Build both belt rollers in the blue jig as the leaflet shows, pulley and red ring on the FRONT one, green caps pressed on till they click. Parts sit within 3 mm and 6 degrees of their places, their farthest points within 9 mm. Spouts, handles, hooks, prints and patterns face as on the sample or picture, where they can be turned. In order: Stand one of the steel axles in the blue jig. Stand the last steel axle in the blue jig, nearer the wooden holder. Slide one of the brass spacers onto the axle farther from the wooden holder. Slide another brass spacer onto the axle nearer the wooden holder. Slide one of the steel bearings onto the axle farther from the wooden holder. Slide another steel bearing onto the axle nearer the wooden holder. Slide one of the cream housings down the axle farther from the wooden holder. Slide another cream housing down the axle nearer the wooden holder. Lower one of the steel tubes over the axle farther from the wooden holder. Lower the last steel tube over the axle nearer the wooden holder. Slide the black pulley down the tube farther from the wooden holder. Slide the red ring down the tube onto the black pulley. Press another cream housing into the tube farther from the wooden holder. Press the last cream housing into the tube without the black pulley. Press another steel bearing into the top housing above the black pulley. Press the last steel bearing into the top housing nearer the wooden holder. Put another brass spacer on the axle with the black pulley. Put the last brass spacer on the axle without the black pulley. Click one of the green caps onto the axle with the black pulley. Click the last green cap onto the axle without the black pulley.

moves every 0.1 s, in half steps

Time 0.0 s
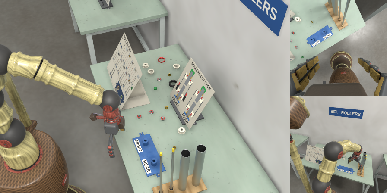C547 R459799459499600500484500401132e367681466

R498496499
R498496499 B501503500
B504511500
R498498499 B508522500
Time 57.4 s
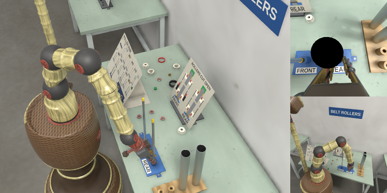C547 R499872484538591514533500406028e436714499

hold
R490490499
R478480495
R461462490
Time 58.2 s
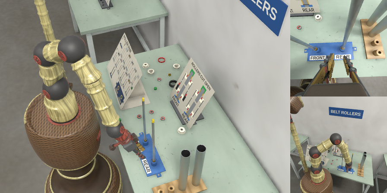C547 R482858487538592513533500406037e422702504

R446450580496494511500
R457460591496494513500
R466466598495492515500
R476474604495492515500
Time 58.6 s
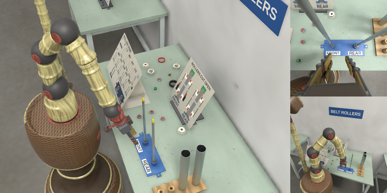C547 R474850507528595511537499407048e415690518

R488480607495492515500
R496486608495492515500
R503492606495492515500
R511498602498494514500
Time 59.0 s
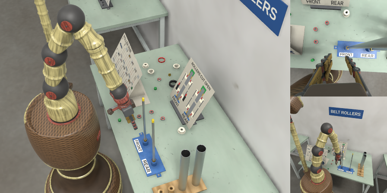C547 R473848529517598507542499409048e421684529

R517502600498494514500
R524506599496494513500e537516557
R530510599493492515500
R537520597496492513500
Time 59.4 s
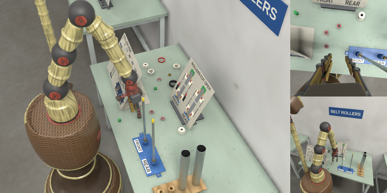C547 R479851549506600502547499411048e429686541

R543528593496494511500
R547538586497496510500
R552544581
R553552573501498502500
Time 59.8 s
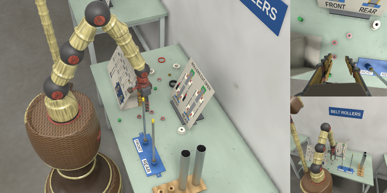C547 R490860567500600499549499413048e443695554

R551556564
R544554549
R530548532
R516532515
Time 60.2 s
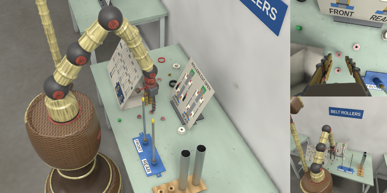C547 R498871577499600499549500413048e455706562

R506516506
hold
hold
hold
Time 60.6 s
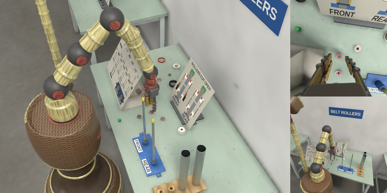C547 R499873577500600500549500413049e456708563

R501508498
R499520496
R499536496
R499544496500500500487
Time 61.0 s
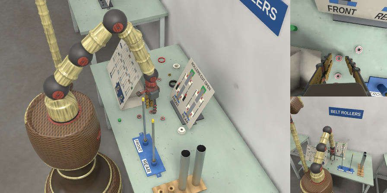C547 R499879577500600500549500413048e459712563

R497538495
R499520498
R498508499
hold
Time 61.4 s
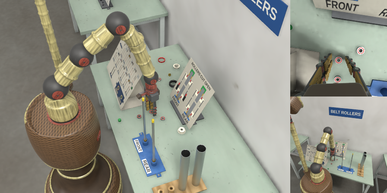C547 R499882576500600500549500413047e462715564

hold
R496510499501500498478
hold
hold
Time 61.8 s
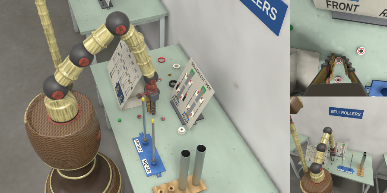C547 R499882577500600500549500413027e462715564

R497508495500500500500
hold
hold
R497496495
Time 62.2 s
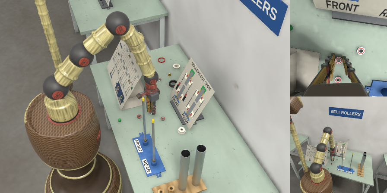C547 R499882577500600500549500413027e462715564

R497478495
R495442494
R494410492
R496392486
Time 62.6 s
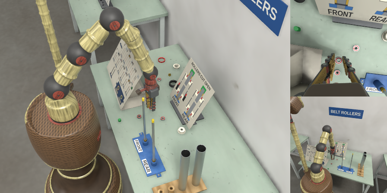C547 R499869575500600500549500413027e456708562

R496386480
R499384475
R498386472
R499386470
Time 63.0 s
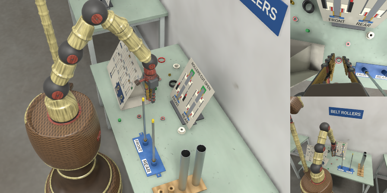C547 R499846570501600500549500413027e440693554

R497386470
R495386469
R495386467
R497388463
